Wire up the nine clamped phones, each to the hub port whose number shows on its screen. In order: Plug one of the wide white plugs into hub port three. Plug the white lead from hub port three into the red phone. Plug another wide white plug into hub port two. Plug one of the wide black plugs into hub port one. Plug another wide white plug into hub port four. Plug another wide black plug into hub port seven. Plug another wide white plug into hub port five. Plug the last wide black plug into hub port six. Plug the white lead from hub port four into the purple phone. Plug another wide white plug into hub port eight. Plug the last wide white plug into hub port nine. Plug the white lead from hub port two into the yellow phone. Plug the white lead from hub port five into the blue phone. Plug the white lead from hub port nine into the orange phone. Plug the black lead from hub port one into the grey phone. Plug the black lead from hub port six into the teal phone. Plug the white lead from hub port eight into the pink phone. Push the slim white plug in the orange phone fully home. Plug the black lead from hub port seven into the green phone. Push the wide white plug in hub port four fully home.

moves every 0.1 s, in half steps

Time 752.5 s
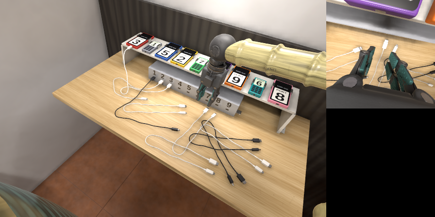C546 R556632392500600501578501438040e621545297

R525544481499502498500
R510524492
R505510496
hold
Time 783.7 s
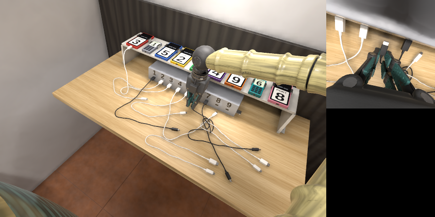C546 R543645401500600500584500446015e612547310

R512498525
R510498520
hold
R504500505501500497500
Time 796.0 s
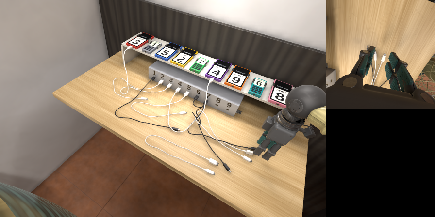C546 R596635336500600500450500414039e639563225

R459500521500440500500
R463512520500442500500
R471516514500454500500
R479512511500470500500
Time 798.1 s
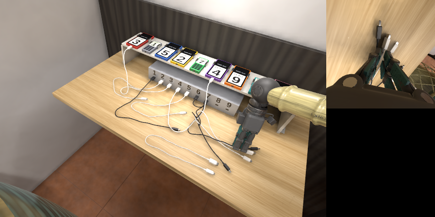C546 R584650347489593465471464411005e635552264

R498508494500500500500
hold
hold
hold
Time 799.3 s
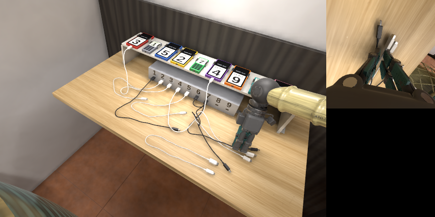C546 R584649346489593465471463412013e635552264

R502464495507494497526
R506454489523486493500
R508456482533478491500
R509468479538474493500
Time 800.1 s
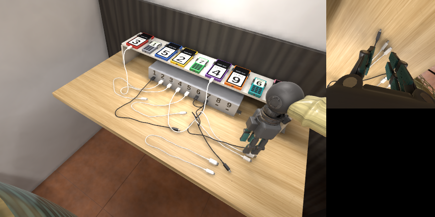C546 R587638341500600499491499400040e639557237

R499498498504496498500
hold
hold
hold
R500508500500512500479
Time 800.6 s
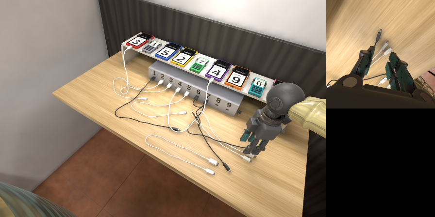C546 R588638341501600500492500400040e639558235

R500518500500526500500
R503530501501538502500
R503538503501544502500
R503538501500534500500
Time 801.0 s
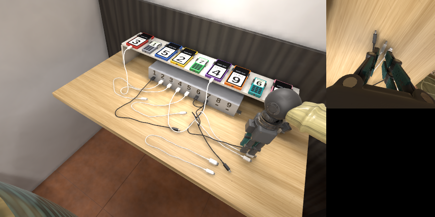C546 R588644341500600500467500406019e639559236

R500534500500520500500
R498530501500510500500
R498524501500504500481
R498516501
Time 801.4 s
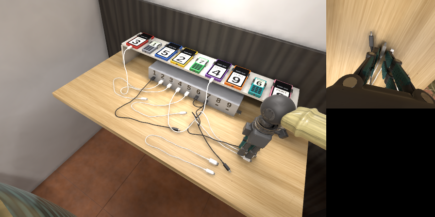C546 R588649341500600500458500409018e639558238

hold
hold
hold
hold
R502496504
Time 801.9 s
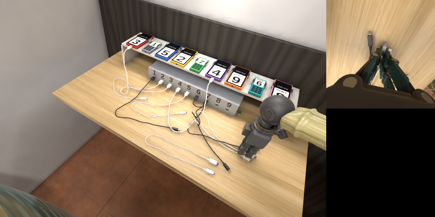C546 R588649341501600499457499410008e639558238

R499474507503496501500
R482448514500484500500
R459436526499468498500
R429456548499444498500e492466577
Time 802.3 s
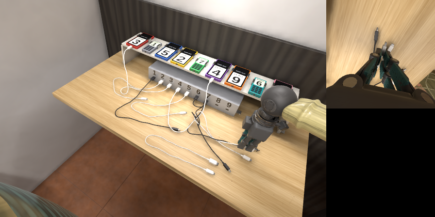C546 R585640344500600500469500405008e639556241

R408482566500424500500
R398498572500418500500
R401502569500420500500
R421518554501434502500
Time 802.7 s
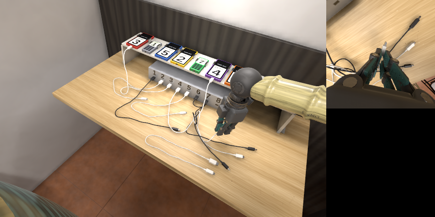C546 R564639359501600499527499404008e633547268

R441536541501450502500
R462546529501466502500
R477546518501480502500
R488534507503490501500
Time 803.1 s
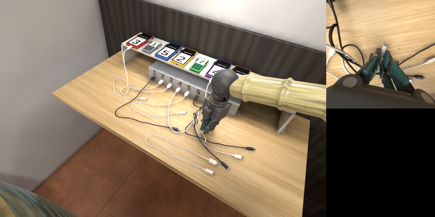C546 R555648366500600499552499415008e628546282

R496520502
hold
hold
hold
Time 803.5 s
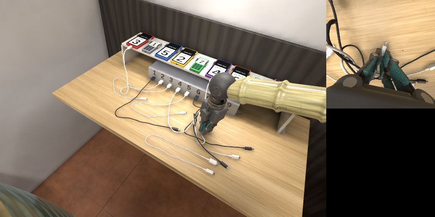C546 R554649366501600500554500416008e628547283

hold
hold
R500508500498500501510
R500508500498500501509
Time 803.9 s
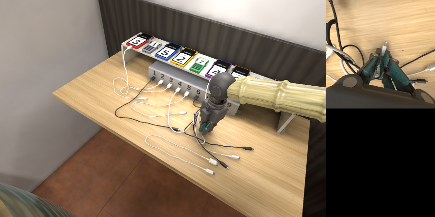C546 R554649366500600500554500416009e628547283

hold
hold
R500488500
R500470500
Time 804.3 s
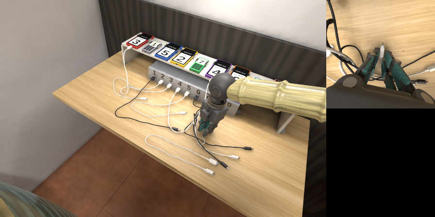C546 R554649366500600499554499416017e628547283

R499454498502500499523e506492482
R501446493
R503454490
R500472494
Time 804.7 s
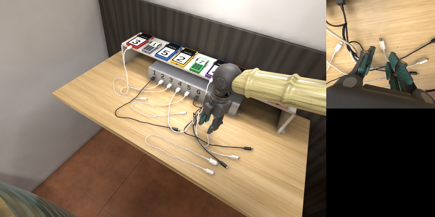C546 R555639365500600501554500416040e629544279

R499486498
hold
hold
hold
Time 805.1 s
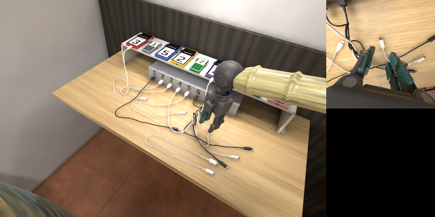C546 R555638365500600500554500416040e629544278

R498500501500500500540
R500500500500500500540
R499500498500500500540
R499500498500502500540
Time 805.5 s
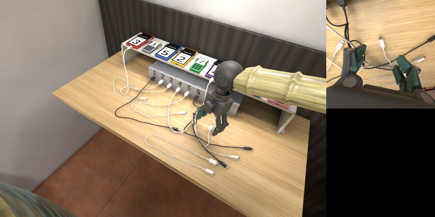C546 R555638365500600500554500416086e629544278

R498500501500500500531
hold
hold
hold
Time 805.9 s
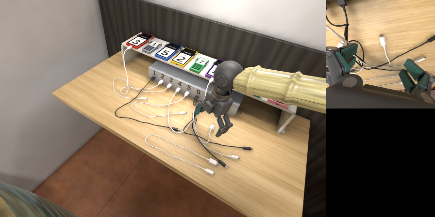C546 R555638365500600500554500416112e629544278

hold
hold
R504498500500488500460
R511498500500472500460
R517500499500454500460
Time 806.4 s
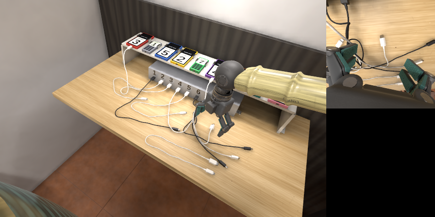C546 R556638365500600500562500422112e630544277

R522500500500442500500
R520498501500448500500
R515498500500460500500
R508500499499474498460
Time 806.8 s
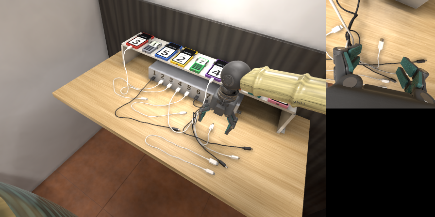C546 R560638365500600500587500450086e631544274

R504500500499488498460
R500498500500496500473
hold
hold
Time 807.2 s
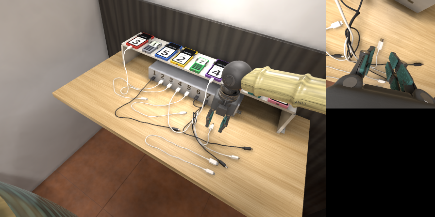C546 R561638365500600500590500455040e631544274

hold
R490516496495500489474e490500528
R479534491490500480500
R474544489488500477500
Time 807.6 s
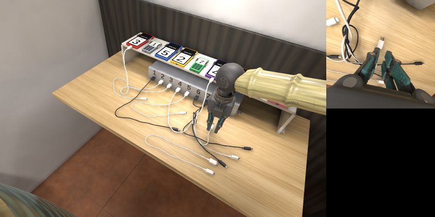C546 R559641364507600496589492456013e629544280

R478546489489502479500
R490542491495502487500
R498534496498500494500
R501518497
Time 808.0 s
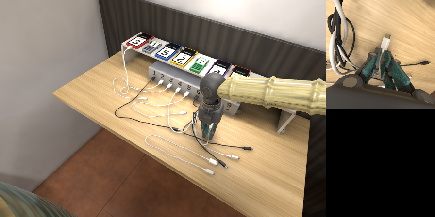C546 R557650362517598491587481456014e624544290

hold
R499504498500500500487
hold
hold
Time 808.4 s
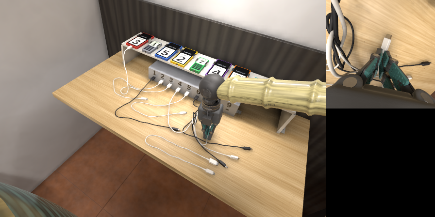C546 R556651362517598491587481456005e624544290

hold
hold
hold
R500484500
R500460500501500502500
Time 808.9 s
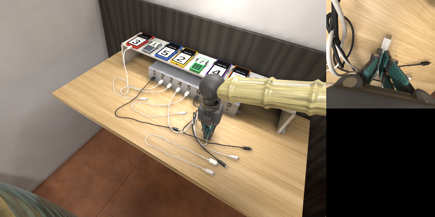C546 R557650362517598491588481456004e624544290

R499428503502500506500e514484466
R500404504505502511500
R499390507508502519500
R499386509512502523500
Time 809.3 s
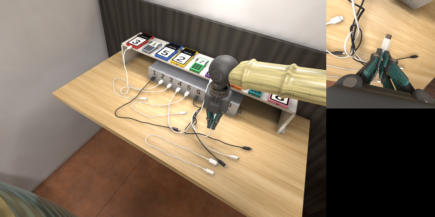C546 R557631363509599495588490454004e628539280

R501390513517504530500
R502402514520506539500
R501436517523506545500
R502468521526506548500
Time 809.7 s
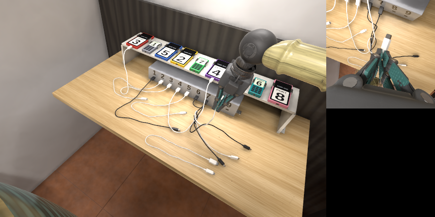C546 R557611366483598510585520452004e634542262

R502492521527506550500
R502506521528506547500
R505534522526506541500
R508562525523506534500
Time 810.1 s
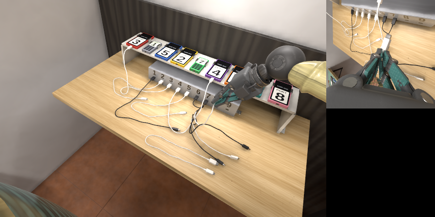C546 R557612371453583529571555456004e638553248

R510590524515504522500
R511608521
R509614518
R509606516
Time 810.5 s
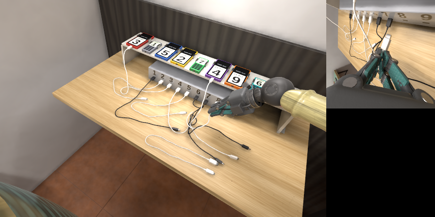C546 R560633376445576535564565459004e638558249

R506584510
R505560507
R502536504
R501518502
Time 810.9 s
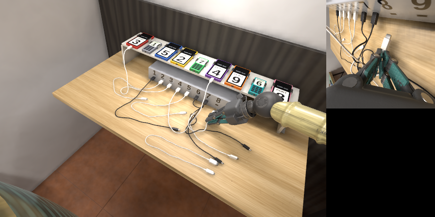C546 R561647377446576535564565459004e638561254

R500506500
hold
R498500501
hold
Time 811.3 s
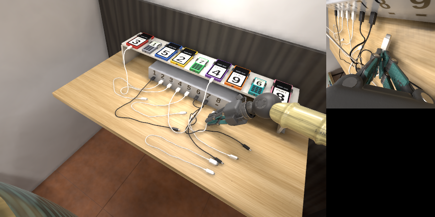C546 R562648377446576535565564459004e637561254

hold
hold
R504496516500498500500e498504512
R510494530500496500500e495506526
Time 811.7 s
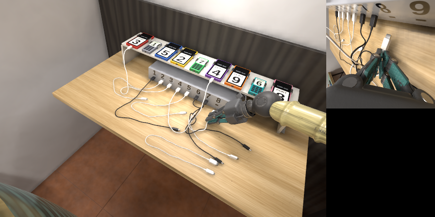C546 R562647380445577534565564460004e637561255

R514496535
R514496533502498499500
R513496527
R510498520
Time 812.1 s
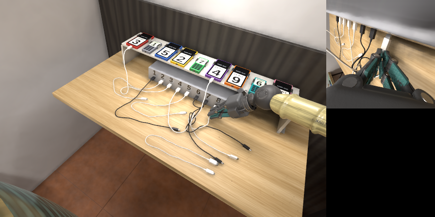C546 R565647386445576534566564461004e636561261

R506498510
hold
R502498504
hold
R502498506
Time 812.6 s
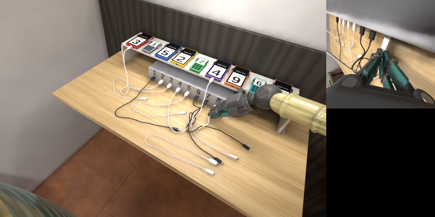C546 R566647387445576533566564461004e636561262

R506498508
R509496511
R513496516
R515496520
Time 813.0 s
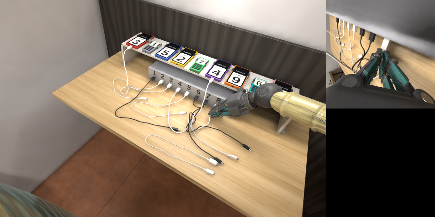C546 R566646388444577532566564461004e636561262

hold
hold
R502498504
R497500499
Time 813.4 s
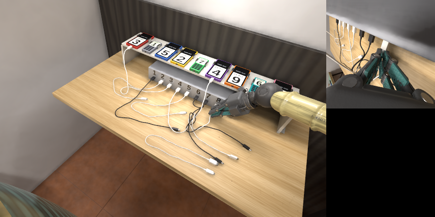C546 R567647388445577533566564461004e636561263

R497500497
hold
hold
R497498497500500500510
R497498497500500500508
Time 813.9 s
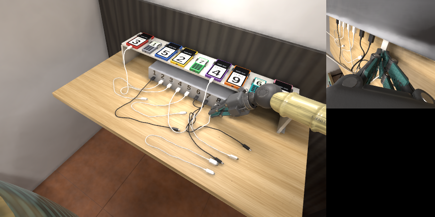C546 R566647388445576534566564461007e636561262

hold
hold
R503492492
R510478481
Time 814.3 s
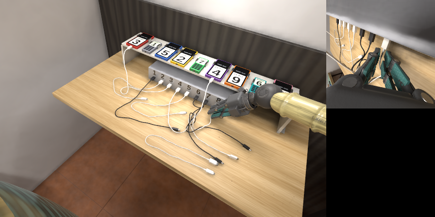C546 R567646387445576534566564461014e636561261

R510450472499504498526
R505418465496508495500
R499396466495512493500
R494384470494516492500
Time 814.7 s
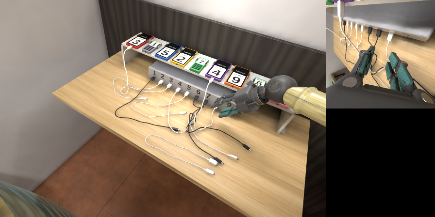C546 R568630380449578536565562456040e638558250

R486390465491524489500
R480408452486536486500
R475434439481546484500
R472470432478554483500
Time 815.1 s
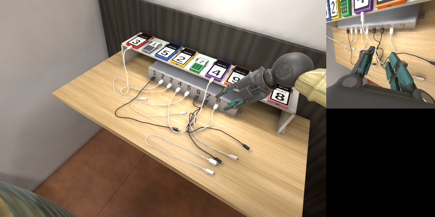C546 R565610370467586539556551435040e639553242

R470502426473556483500
R467518420468560485500
R465524415465564488500e493482535
R464542411464566491500e493486542
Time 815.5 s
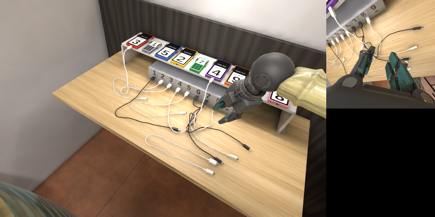C546 R558613353492596528525529408040e638550244

R464562413464564495500e494490544
R468580422467558498500e494496544
R473590433472548501500
R481578454479534502500
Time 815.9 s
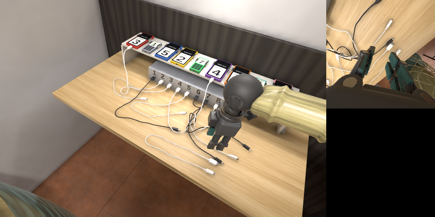C546 R551629337501600507483507402040e637550252

R487558469486522503500
R491534484493512503500
R494518492
hold
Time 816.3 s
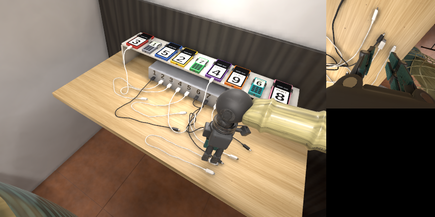C546 R550637332500600500472500404040e637551255

R499500498500500500500
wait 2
R498500501
hold
R498502501500500500493
